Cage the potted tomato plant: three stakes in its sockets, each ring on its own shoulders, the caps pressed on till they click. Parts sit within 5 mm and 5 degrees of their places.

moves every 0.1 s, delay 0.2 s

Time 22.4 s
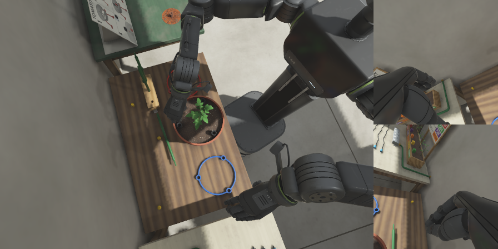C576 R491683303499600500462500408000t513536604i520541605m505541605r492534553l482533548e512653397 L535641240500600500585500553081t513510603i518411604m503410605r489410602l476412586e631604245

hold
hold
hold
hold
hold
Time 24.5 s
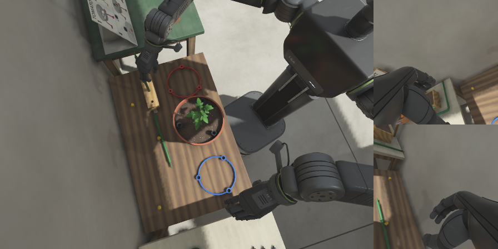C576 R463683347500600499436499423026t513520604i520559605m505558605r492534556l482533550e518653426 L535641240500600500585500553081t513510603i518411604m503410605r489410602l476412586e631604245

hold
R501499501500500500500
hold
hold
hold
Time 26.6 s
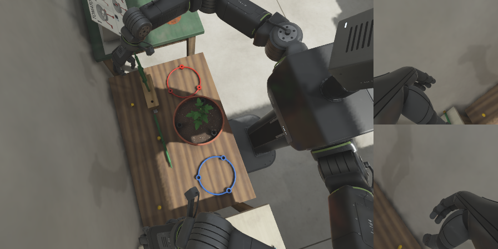C576 R441683350500600500415500447026t513520604i520559605m505558605r492534556l482533550e520653409 L485641221500600500596499529081t513510603i518411604m503410605r489410602l476412586e579604202

hold
hold
hold
hold
hold
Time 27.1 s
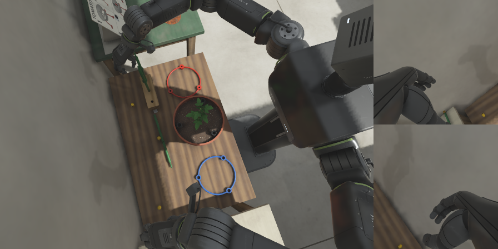C576 R441683352500600500416500446026t513520604i520559605m505558605r492534556l482533550e520653408 L485641222500600500596500529081t513510603i518411604m503410605r489410602l476412586e579604202

hold
hold
hold
R501500499
R502503500e499504499 L502503500e498504500
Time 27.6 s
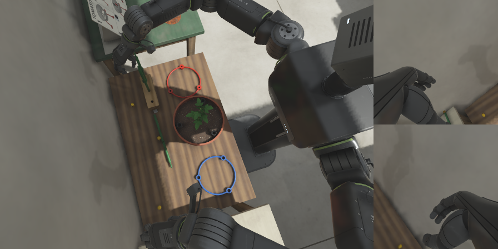C576 R442683352500600500416500446026t513520604i520559605m505558605r492534556l482533550e520653408 L486641222500600500596500529081t513510603i518411604m503410605r489410602l476412586e579604202

R502509500e499511499 L503509500e498511500
R502517500e499519498 L502518500e498519501
R501525500e498525498 L501526500e498526501
R501532499e499530499 L501532499e498530500
R501533499e499531499 L501533499e498531499
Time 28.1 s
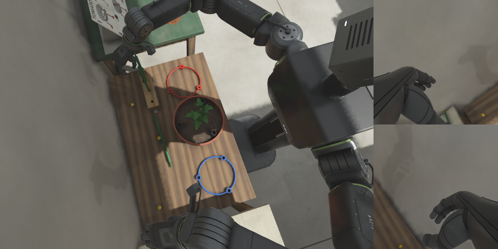C576 R442685352500600500416500446026t513520604i520559605m505558605r492534556l482533550e520656408 L486642222500600500596500529081t513510603i518411604m503410605r489410602l476412586e579606202

R502531500e499530499 L502531499e498530499
R502527500e499528499 L502528500e498528500
R502525500e499527498 L502526500e498527501
R501525500e498527498 L502525500e498527501
R501527500e498528498 L501527500e498528501
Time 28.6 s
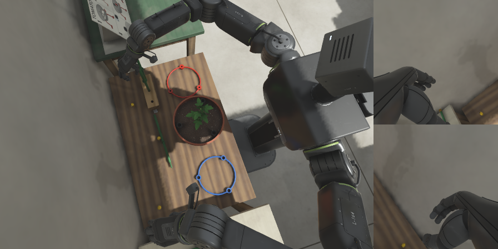C576 R442698352500600500416500446026t513520604i520559605m505558605r492534556l482533550e520667408 L485656222500600500596500529081t513510603i518411604m503410605r489410602l476412586e579618201

R501527500e499528498 L501527500e498528501
R501527500e499528499 L501527500e498528501
R502526500e499528499 L502526500e498528501
R502526500e499528498 L502527500e499529500
R502524499e498527498 L502525500e499528501
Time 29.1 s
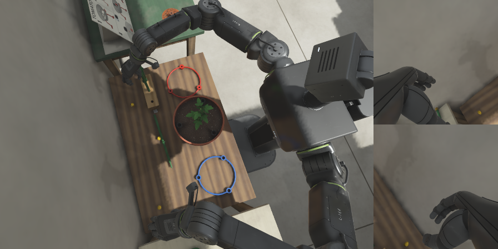C576 R442709352500600500416500446026t513520604i520559605m505558605r492534556l482533550e520678408 L485667222500600500596500529081t513510603i518411604m503410605r489410602l476412586e579629202

R501519499e498525498 L502520499e498525502
R501511499 Le498517502
hold
R501501500 L501501500
hold
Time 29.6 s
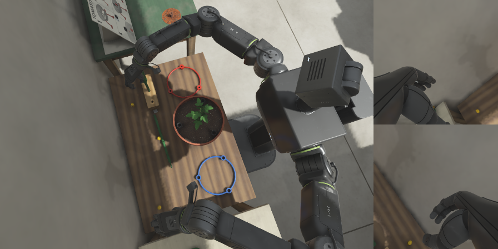C576 R442718352500600500416500446026t513520604i520559605m505558605r492534556l482533550e520688408 L485676222500600500596500529081t513510603i518411604m503410605r489410602l476412586e579639202

hold
L501501500
L499504505503499500500
L495511516510498501500
L489521531519497501500
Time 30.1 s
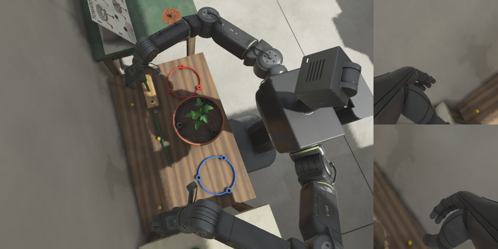C576 R442719352500600500416500446026t513520604i520559605m505558605r492534556l482533550e520689408 L485677222500600500596500529081t513510603i518411604m503410605r489410602l476412586e579640202

L484531547529494500500e479515501
L480539564541490499500e473520502
L479544579552485495500e468527503
L479546591563479491500e463536503
L481544597573472483500e460545504
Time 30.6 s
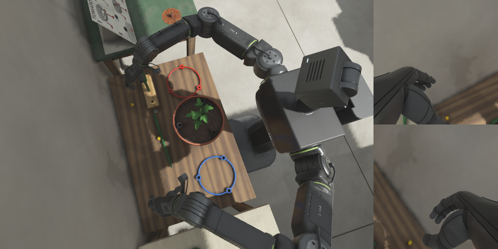C576 R442719352500600500416500446026t513520604i520559605m505558605r492534556l482533550e520689408 L479687240499594534593488535081t513510603i518411604m503410605r489410602l476412586e573644202

L481542597582465474500
L481539591588457463500
L479541578593450452500
L478545560597445441500
L473542537599442435500
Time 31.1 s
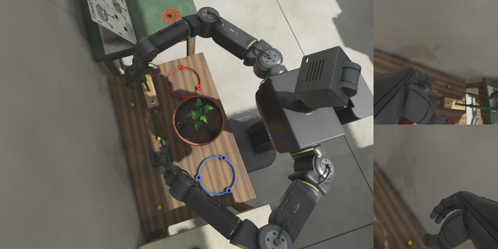C576 R442719352500600500416500446026t513520604i520559605m505558605r492534556l482533550e520689408 L470702280484520597563426525081t513510603i518411604m503410605r489410602l476412586e557661204

L468531509600441433500e485576513
L465522484601441434500e493567512
L468524467603442437500e499563512
L477534457603442440500e503559512
L488549455601443443500e506557513
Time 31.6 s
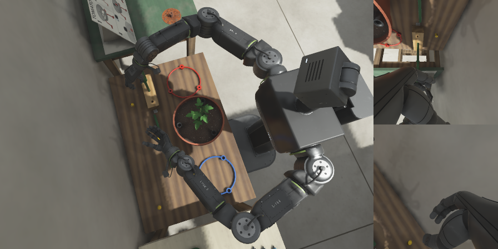C576 R442719352500600500416500446026t513520604i520559605m505558605r492534556l482533550e520689408 L455713288408469525503433426081t513510603i518411604m503410605r489410602l476412586e548690210

L501560458597443447500e509553513
L513566464590443451500e511549513
L523568471582444455500e513544512
L530565478573445459500e513540512
L534560484563448463500e513534511
